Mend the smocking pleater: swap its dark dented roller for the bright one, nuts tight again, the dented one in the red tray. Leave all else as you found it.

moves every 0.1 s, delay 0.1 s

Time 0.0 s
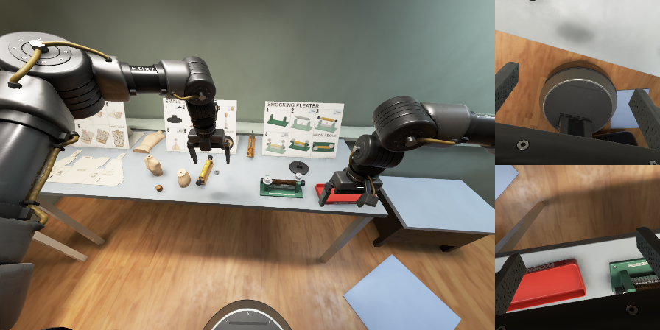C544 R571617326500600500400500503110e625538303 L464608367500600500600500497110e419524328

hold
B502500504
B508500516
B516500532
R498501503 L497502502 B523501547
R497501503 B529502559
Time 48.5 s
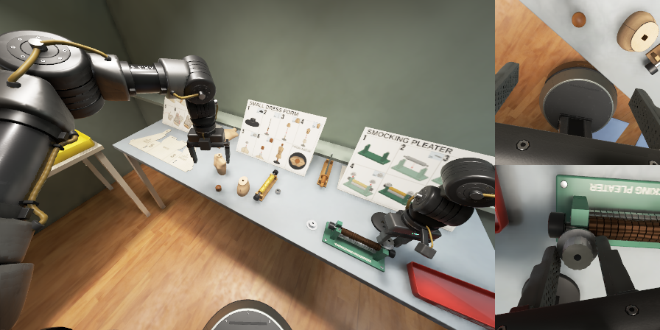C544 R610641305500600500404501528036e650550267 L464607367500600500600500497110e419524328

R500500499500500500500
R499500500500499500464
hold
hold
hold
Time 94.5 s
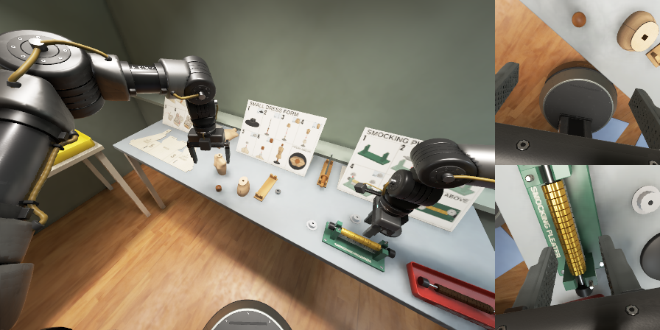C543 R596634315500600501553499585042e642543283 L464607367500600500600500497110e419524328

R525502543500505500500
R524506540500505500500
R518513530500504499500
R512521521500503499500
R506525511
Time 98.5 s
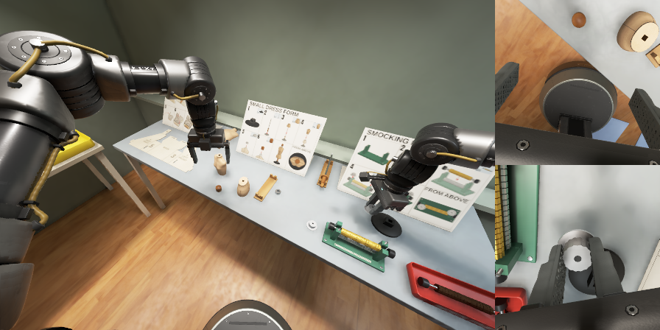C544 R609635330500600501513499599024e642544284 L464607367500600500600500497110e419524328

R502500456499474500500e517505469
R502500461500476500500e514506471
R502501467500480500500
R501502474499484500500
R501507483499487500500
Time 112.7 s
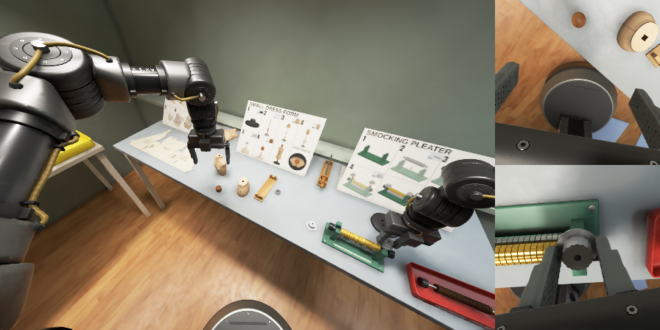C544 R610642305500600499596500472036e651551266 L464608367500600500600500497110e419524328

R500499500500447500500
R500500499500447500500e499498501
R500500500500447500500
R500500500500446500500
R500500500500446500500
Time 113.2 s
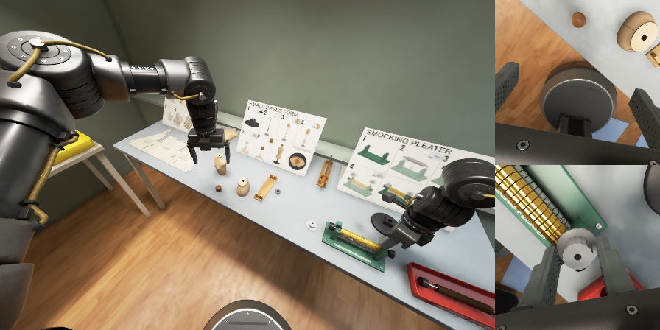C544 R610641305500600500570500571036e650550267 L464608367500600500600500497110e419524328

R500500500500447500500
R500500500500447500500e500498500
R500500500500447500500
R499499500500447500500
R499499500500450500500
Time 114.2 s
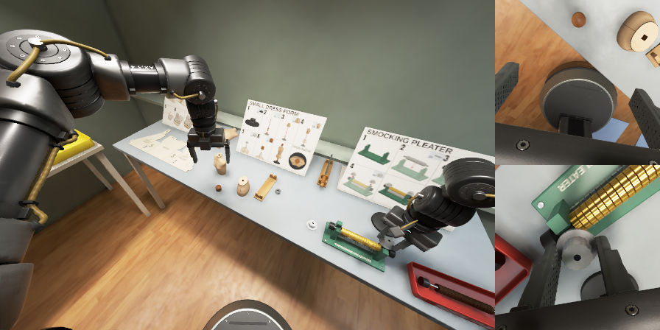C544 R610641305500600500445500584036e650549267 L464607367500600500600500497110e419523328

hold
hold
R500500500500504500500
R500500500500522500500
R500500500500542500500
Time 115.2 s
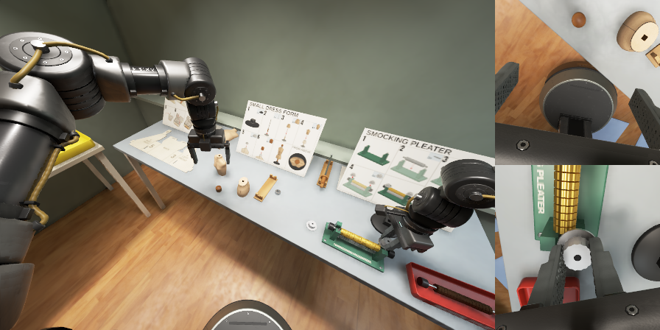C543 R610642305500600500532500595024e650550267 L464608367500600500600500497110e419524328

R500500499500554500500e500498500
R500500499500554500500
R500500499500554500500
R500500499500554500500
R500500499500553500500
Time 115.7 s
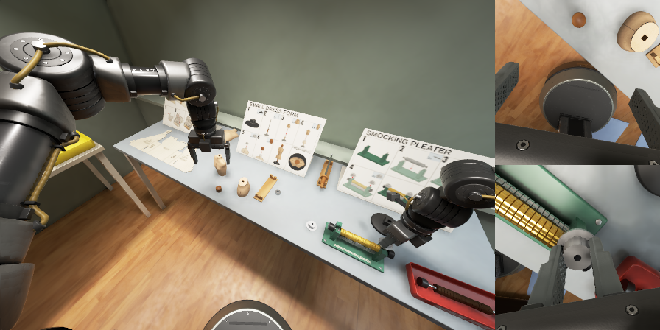C544 R610642305500600500597500525024e650550267 L464608367500600500600500497110e419524328

R500500499500554500500e500500499
R499500500500554500500
R499500500500554500500
R499500500500554500500e500497501
R499500499500554500500
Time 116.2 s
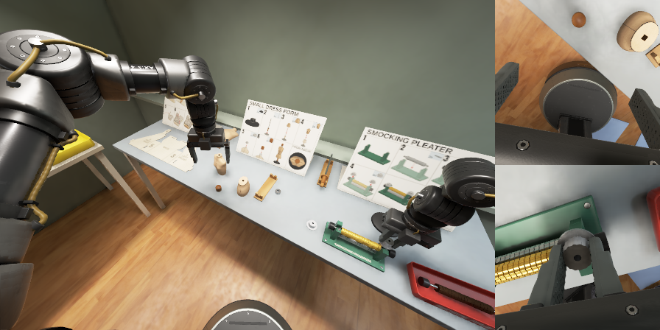C544 R610641305500600500574500433024e650550266 L464607367500600500600500497110e419523328

R499500499500553500500
R500500499500554500500
R499500500500554500500
R499500500500554500500e500497501
R499500500500553500500
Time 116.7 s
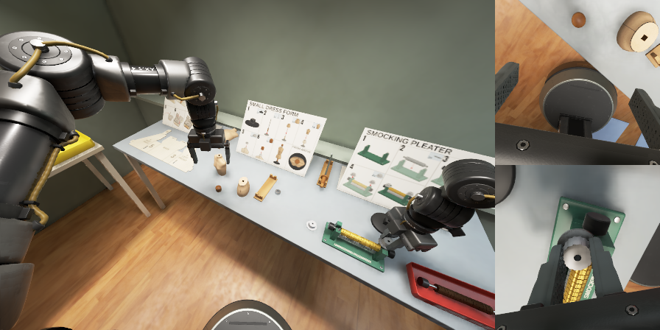C544 R610642305500600500484500401024e651551266 L464608367500600500600500497110e419524328

R499500500500553500500
R500500500500554500500
R500500500500554500500
R500500500500553500500e499498501
R500500500500554500500
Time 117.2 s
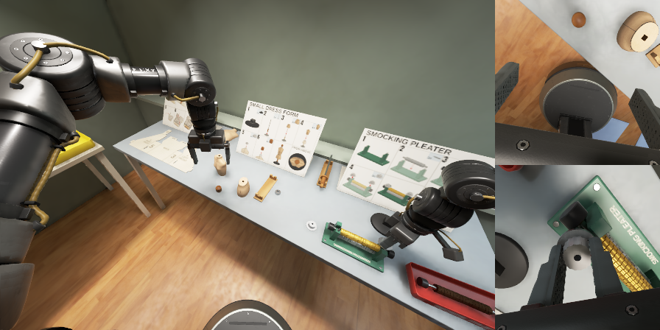C544 R610642305500600500409500459024e651552266 L464608367500600500600500497110e419524328

R500500500500551500500
R500500500500532500500
R500500500500511500500
hold
hold
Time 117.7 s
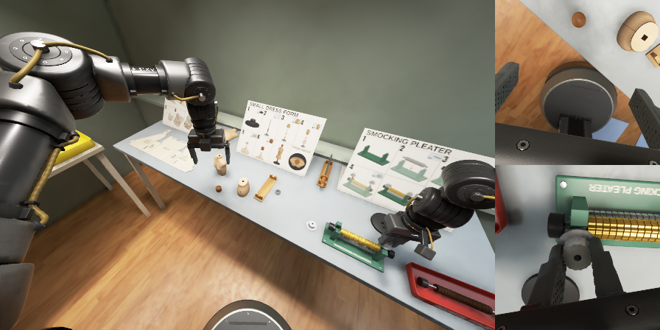C544 R610642305500600500403500525024e651551266 L464608367500600500600500497110e419524328

R500500500500500500512
hold
hold
hold
R500500500500488500500
R499500500500468500500
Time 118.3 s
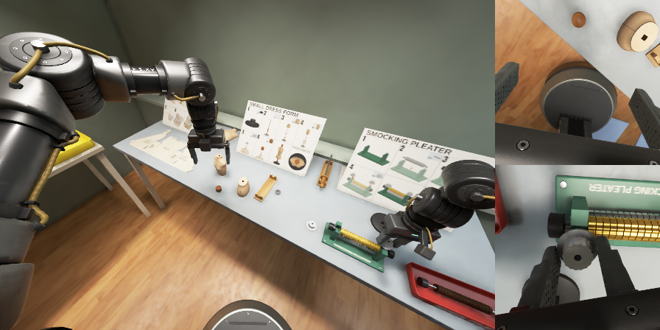C544 R610642305500600500403500523036e651551266 L464608367500600500600500497110e419524328

R499499500500453500500
R500499499500448499500e499498501
R500500499500446499500
R500500500500446500500
R500500500500447500500e500499500
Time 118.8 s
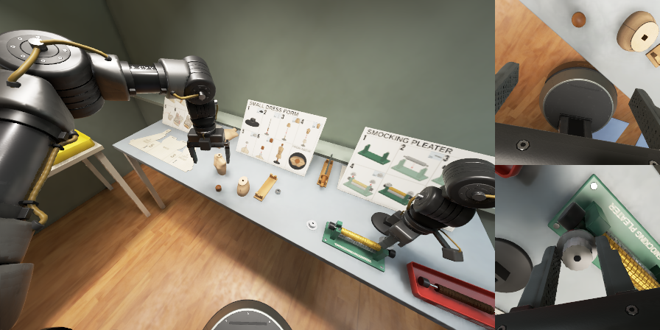C544 R610641305500600500420500440036e651550266 L464607367500600500600500497110e419523327

R500500500500447500500
R500500500500447500500
R500500500500447500500e499497501
R500500500500447500500
R500499500500446500500
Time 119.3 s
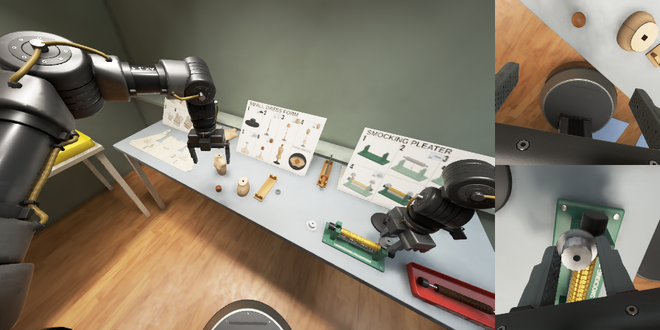C544 R610642305500600500495500400036e651550266 L464608367500600500600500497110e419524328

R500500499500447500500
R500500500500447500500
R500500500500447500500
R500500500500447500500e500496501
R500500500500447500500
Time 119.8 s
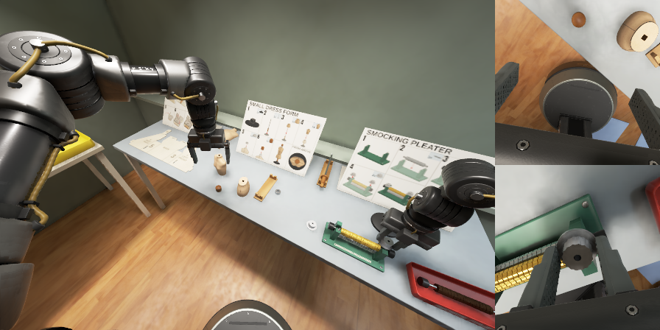C544 R610642305500600500581500441036e651551266 L464608367500600500600500497110e419524328

R499499500500446500500
R500500499500447500500
R500500500501447500500
R500500500500447500500e501499499
R500499500500447500500
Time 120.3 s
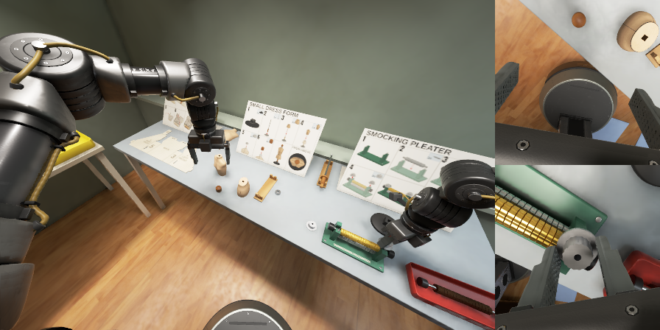C544 R610643305500600500590500543036e650551267 L464608367500600500600500497110e419524328

R500499500500446500500
R500500499500446500500e500497500
R500500500500447500500
R500500500500447500500
R500500500500447500500
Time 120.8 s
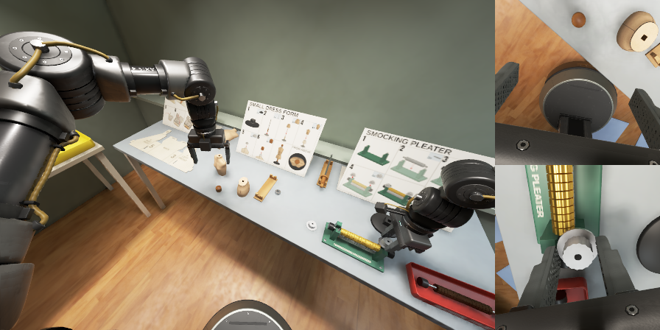C543 R610642305500600500524500597036e650550267 L464608367500600500600500497110e419524328

R500500500500446500500
R500500500500458500500e499498501
R500500500500479500500
hold
hold
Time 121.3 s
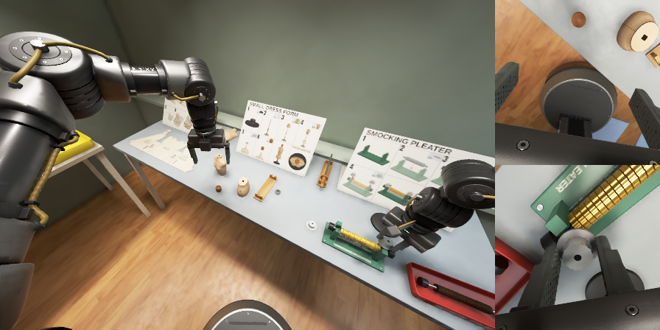C544 R610642305500600500449500586036e650549267 L464608367500600500600500497110e419524328

R500500499500501500464
hold
hold
hold
hold
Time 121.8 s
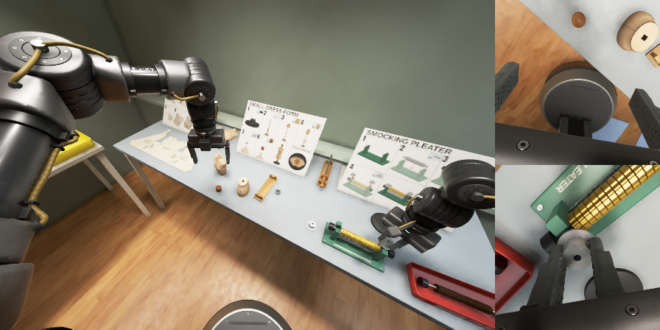C544 R610642305500600500449500586024e650550267 L464608367500600500600500497110e419524328

hold
R500500500499512500500
R500500500499535500500
R500500500500551500500
R500500500500556500500e500499500
R500500500500557500500
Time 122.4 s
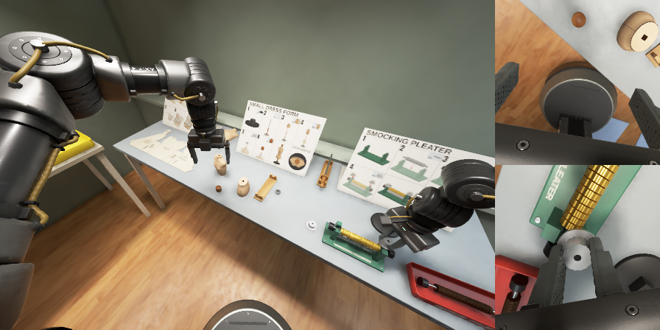C544 R610642305500600500490500600024e651550267 L464608367500600500600500497110e419524328

R500500499500557500500
R500500499500557500500
R500500499500557500500e499498501
R500500499500557500500
R500500500500557500500
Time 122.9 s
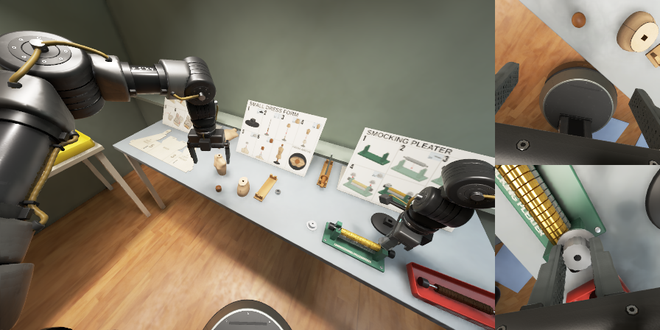C544 R610642305500600500581500559024e650550266 L464608367500600500600500497110e419524328

R500500500500557500500
R500500499500557500500
R500500499500557500500e500499500
R500500499500557500500
R499500500500557500500
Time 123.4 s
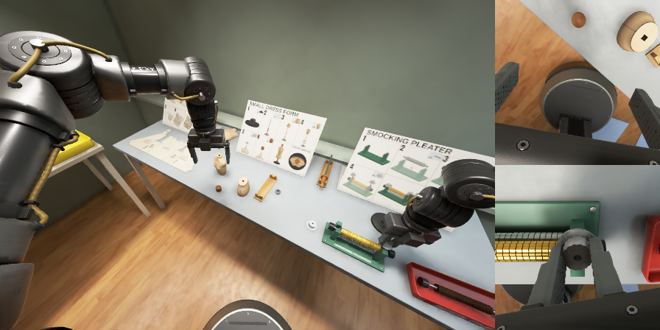C544 R610642305500600500591500459024e651551266 L464608367500600500600500497110e419524328

R499500500500556500500
R499500500500557500500e500500500
R499500500500557500500
R500500500500556500500e500498500
R500500500500557500500
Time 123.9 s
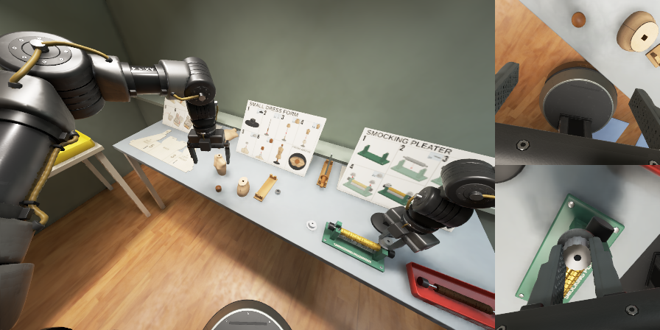C544 R610642305500600500511500401024e650551267 L464608367500600500600500497110e419524328

R500500500500557500500
R500500500500557500500
R500500500500557500500e500500499
R500500500500557500500
R500500500500557500500
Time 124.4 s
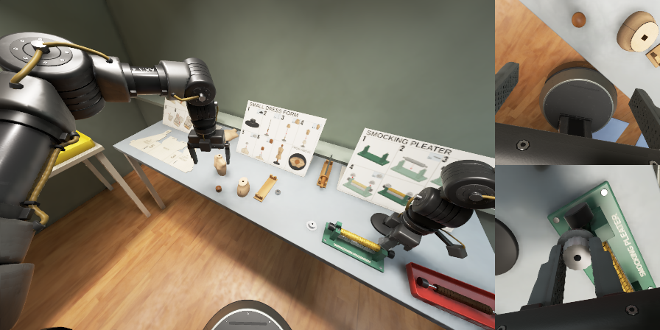C543 R610642305500600500419500441024e651551266 L464608367500600500600500497110e419524328

R500500500500557500500e500499500
R500500500500544500500
R500500500500522500500
hold
R500500500500501500500
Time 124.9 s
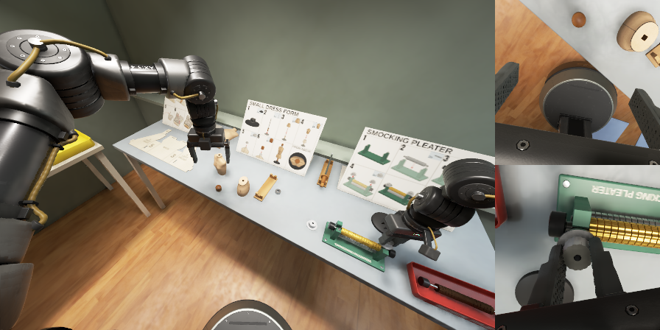C544 R610641305500600500402500519024e651550266 L464607367500600500600500497110e419523328

hold
hold
R500500500500500500512
hold
hold
hold
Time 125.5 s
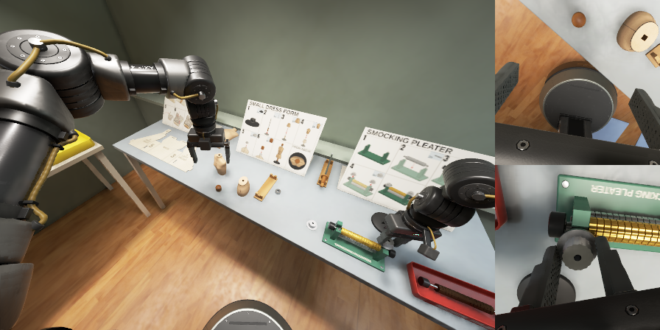C544 R610641305500600500402500520036e651550266 L464607367500600500600500497110e419523328

R499499500500488500500
R499499500500467500500
R500500500500452500500
R500500499500447500500e499499501
R500500499500447500500
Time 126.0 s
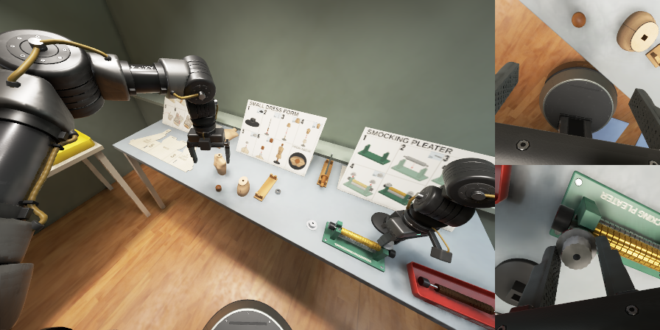C544 R610641305500600500402500479036e651551266 L464607367500600500600500497110e419523328

R500500500500447500500
R500500500500447500500e500497501
R500500500501447500500
R500500500501447500500
R500500499500448499500
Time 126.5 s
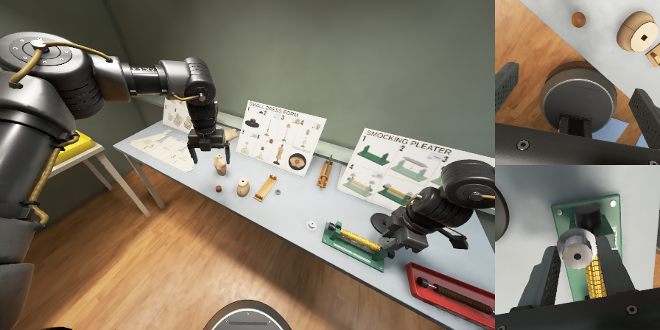C544 R610643305499600500464500407036e651551266 L464608367500600500600500497110e419524328

R500499500500448500500
R500500501500447500500e500499500
R500500500500447500500
R499499500500446500500
R500499500500446500500e500496501
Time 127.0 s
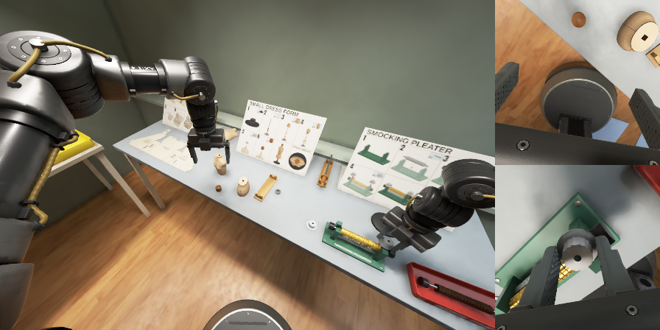C544 R610641305500600500565500424036e651550266 L464607367500600500600500497110e419523328

R500500500500447500500
R500500500500447500500
R500501499500447500500
R500500500500447500500
R500500500500447500500e501499499
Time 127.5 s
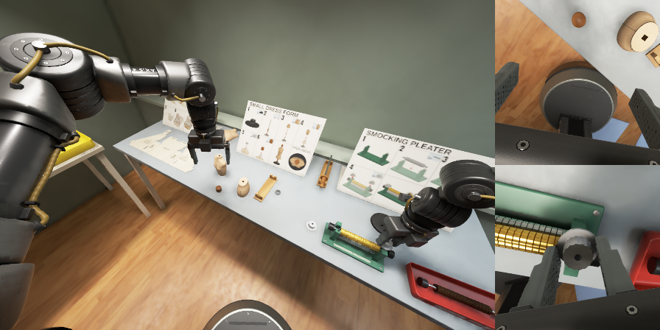C544 R610643305500600500600500501036e650551267 L464608367500600500600500497110e419524328

R500499500500458500500
R500499500500479500500
hold
hold
R500500500500500500464
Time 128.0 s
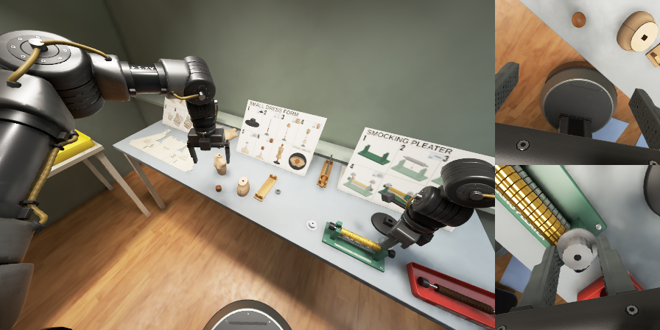C544 R610642305500600500583500556036e650550267 L464607367500600500600500497110e419524328

hold
hold
hold
hold
hold
R500500500500512500500
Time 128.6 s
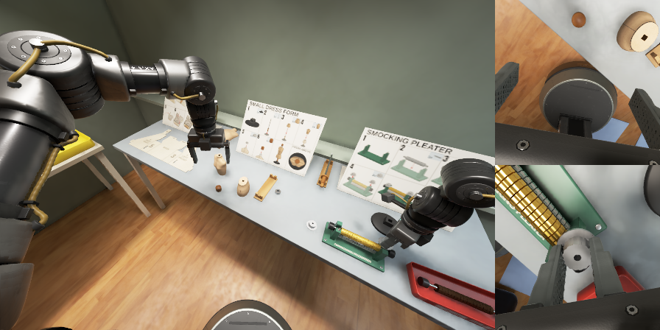C544 R610642305500600500583500556024e650550267 L464607367500600500600500497110e419524328

R500500500500532500500
R500500500500546500500e501499499
R500500500500551500500
R500500500500552500500
R500500500500552500500e501498499
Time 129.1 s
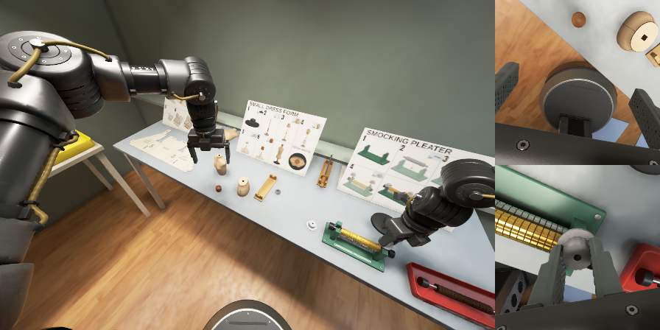C543 R610642305500600499600500501024e650550267 L464608367500600500600500497110e419524328

R500500500500551500500
R500500500500552500500
R500500500500552500500
R500500500500551500500
R500500500500551500500e500500499
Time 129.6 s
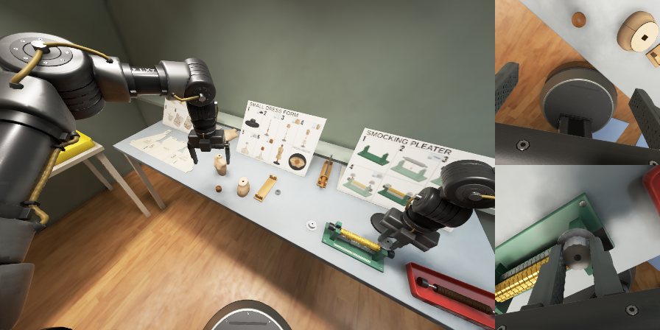C544 R610643305500600500558500419024e651551266 L464608367500600500600500497110e419524328

R500500500500551500500
R500500500500552500500
R500500500500552500500e500499500
R500500500500552499500
R500500500500552499500
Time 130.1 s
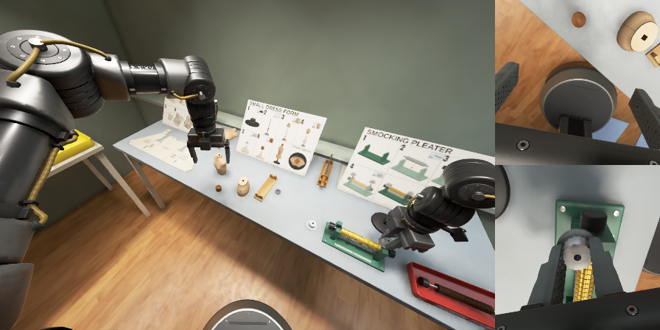C544 R610642305499600500468500405024e651551266 L464607367500600500600500497110e419524328

R500500500500552500500
R500500500500551500500e499498501
R500500500500552500500
R500500500500553500500
R500500499500542500500
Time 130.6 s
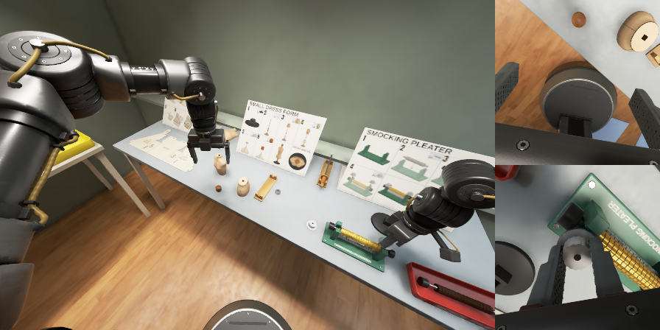C543 R610642305500600500405500470026e651550266 L464607367500600500600500497110e419524328

R500500499500522500500
hold
hold
R500500501500500500516
hold
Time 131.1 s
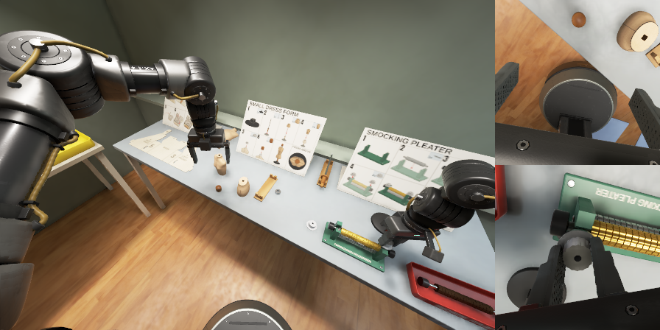C544 R610642305500600500400500507026e651551266 L464607367500600500600500497110e419524328

hold
hold
R499498499
R499489500500496500500
R497480501500490500500
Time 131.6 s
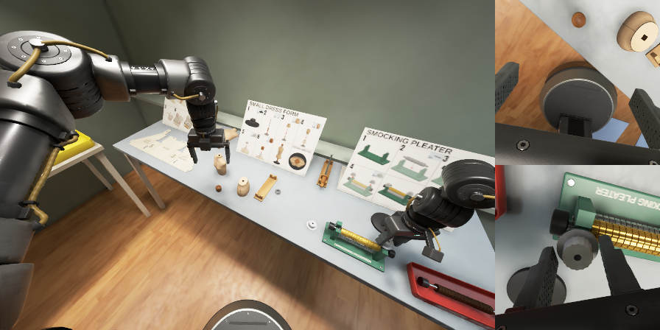C544 R610642305500600500400500507042e651551266 L464607367500600500600500497110e419524328

R491480504500480500503e495489508
R484486508500470500500e491487518
R475492513500459500500
R469497515500451500500
R466500517500448500500
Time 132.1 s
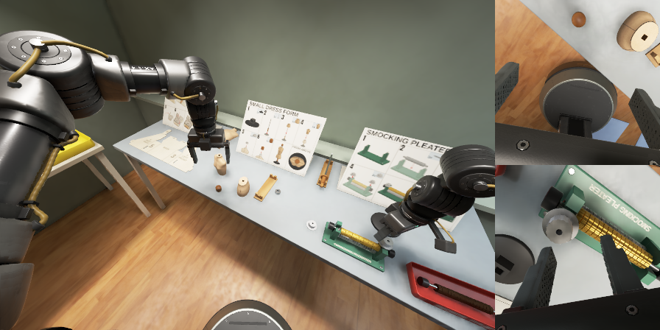C543 R604634309500600501407500464045e648546272 L464607367500600500600500497110e419524328

R466500517500448500500e476491539
R465500517500447500500e473490539
R465500517500447500500
R466500516500448500500
R466499517500448500500
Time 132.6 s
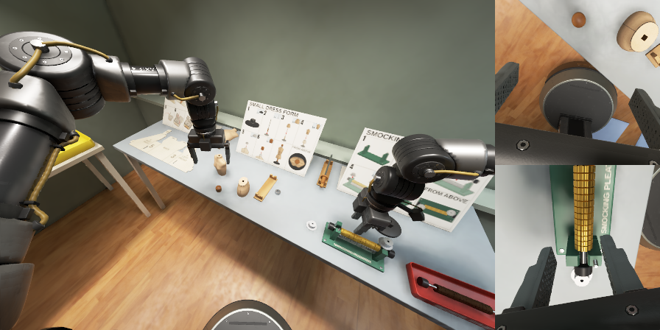C544 R584634319500600500487500401045e633542296 L464608367500600500600500497110e419524328

R466500517500447500500e470495530
R466501517500448500500e469494528
R468504516500449501500e471499524
R471510514500452501500e475504521
R479518510501455500500e478510518
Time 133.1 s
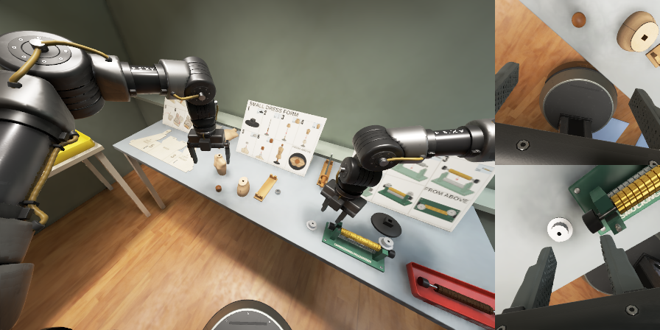C544 R566635328500600499573500432045e617541311 L464607367500600500600500497110e419524328

R487523506501458500500e485514513
R494524503500464501500e493514507
R498520501500471501500
R500512500501483500500
hold
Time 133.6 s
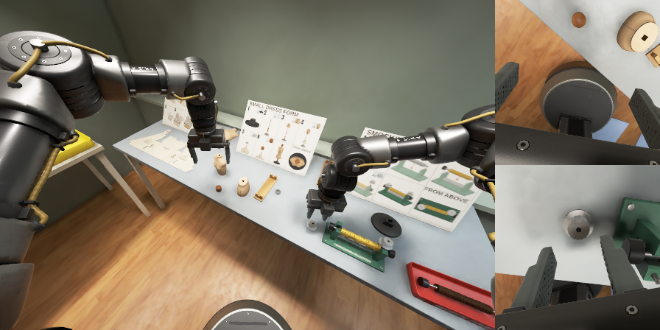C544 R561646330500600499599500488045e612546315 L464608367500600500600500497110e419524328

hold
hold
R500510500
R500520500
R501525500
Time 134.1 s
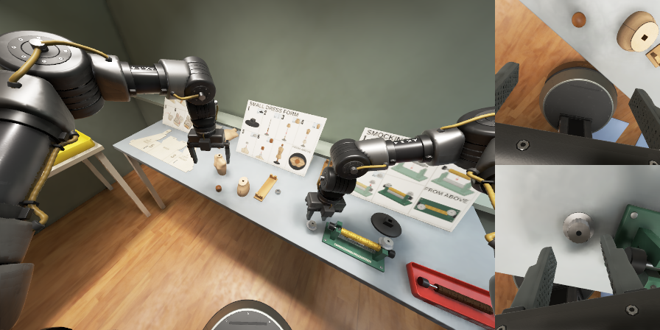C543 R561648330500600500600500493045e612548316 L464607367500600500600500497110e419524328

R501524500
R500521500
R500516500
R500508500
hold
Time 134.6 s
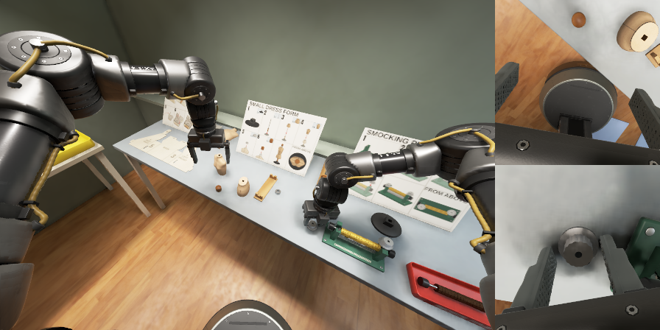C544 R562660330500600500600500493045e611557316 L464607367500600500600500497110e419524328

R500500500
R500500499500500500460
R500500499500500500460
R500500500500500500460
R500500500500500500460
hold
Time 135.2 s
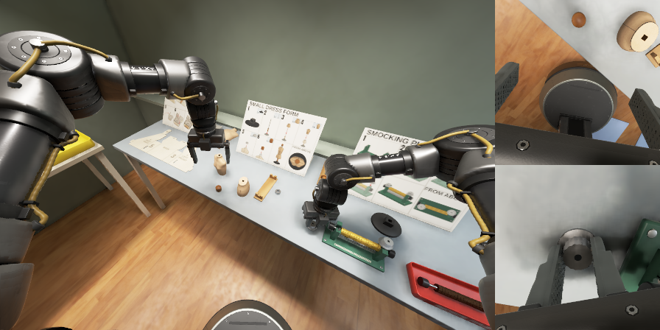C544 R562661330500600500600500493024e611557316 L464607367500600500600500497110e419524328

hold
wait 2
R500488500500492500500
R500477500500482500500
R500470500500468500500e502473498
R500470499500455500500e499472498
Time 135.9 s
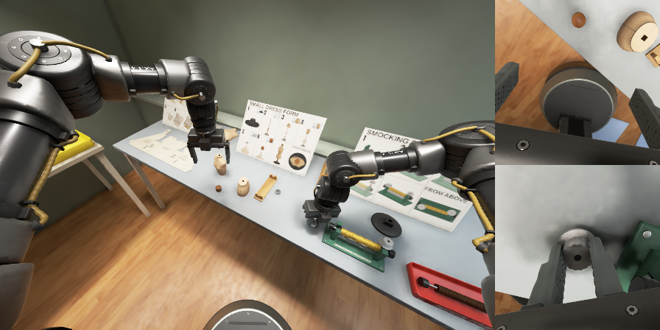C544 R561656330500600500600500506024e611554316 L464608367500600500600500497110e419524328

R500469500499448500500e500471497
R500470500499447500500e500473496
R502471498500449500500
R506474494500450500500
R512481490500450500500
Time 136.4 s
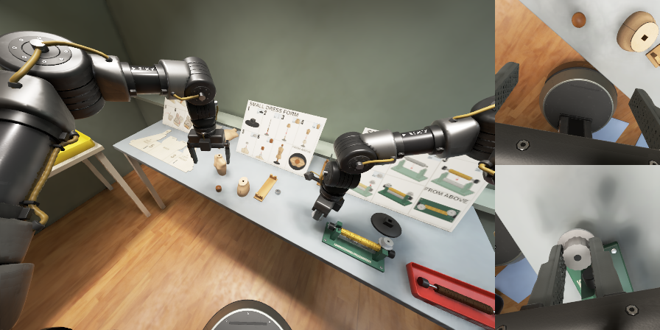C544 R562640330500600500557500582024e612539314 L464608367500600500600500497110e419524328

R518488485500450500500
R521494482500449500500e520492483
R522498480500448500500e518496483
R521500481500451499500
R518503483500455499500e520511485
